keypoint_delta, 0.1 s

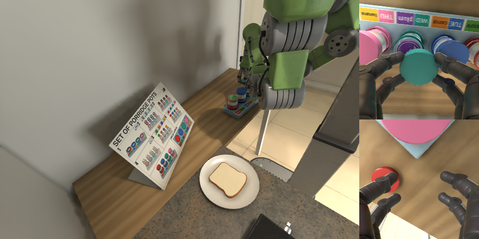R 387 606 1007, 0 100 -1, -100 0 8, 60, tips 18 -38 147, 18 39 147, -18 38 146, -18 -38 146. L 297 544 861, -1 100 0, -71 -1 -70, 40, tips 19 27 146, 18 -28 146, -18 -28 146, -18 27 146. Base. Camera 673, -12 67 74, 98 17 0

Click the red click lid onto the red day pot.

R548518505496501491508501511t500500500i500499500m500500500r500500500 L520505503514500510493499489t499474490i502537484m502537484r502464485 B500500500
